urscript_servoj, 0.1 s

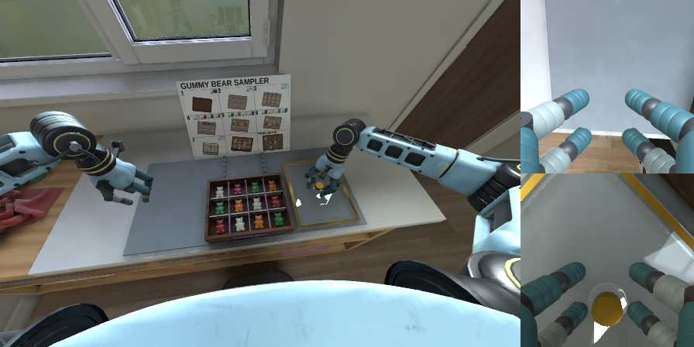R joints 62 62 -78 104 89 -82 -7, 408 -250 54, -19 18 -97, 70 72 0, 33, tips 19 -24 132, 19 25 131, -19 25 131, -19 -25 131. L joints 88 79 -91 124 -92 88 -41, 387 307 158, 0 0 -100, 7 -100 0, 27, tips 19 21 131, 19 -22 131, -19 -21 131, -19 21 131. Torso joints 706. Base. Camera 124 -8 594, 56 -6 -83, -11 -99 0
servoj([1.0755, 1.0904, -1.3633, 1.8145, 1.5567, -1.4241, -0.1187]) # right
rq_move(180) # right
set_thumb([0.019, -0.024, 0.132]) # right
set_index([0.019, 0.025, 0.131]) # right
set_middle([-0.019, 0.025, 0.131]) # right
set_ring([-0.019, -0.025, 0.131]) # right
servoj([1.5425, 1.3828, -1.5889, 2.1626, -1.6029, 1.5372, -0.7172]) # left
rq_move(193) # left
set_thumb([0.019, 0.021, 0.131]) # left
set_index([0.019, -0.022, 0.131]) # left
set_middle([-0.019, -0.021, 0.131]) # left
set_ring([-0.019, 0.021, 0.131]) # left
set_torso([0.706])
set_base([0.000, 0.000, 0.0000])

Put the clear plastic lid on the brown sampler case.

servoj([1.0609, 1.0861, -1.3696, 1.8039, 1.5436, -1.4050, -0.1262]) # right
rq_move(204) # right
set_thumb([0.019, -0.018, 0.132]) # right
set_index([0.019, 0.020, 0.131]) # right
set_middle([-0.019, 0.020, 0.131]) # right
set_ring([-0.019, -0.019, 0.131]) # right
set_index([0.019, -0.022, 0.132]) # left
set_base([0.000, 0.000, 0.0003])
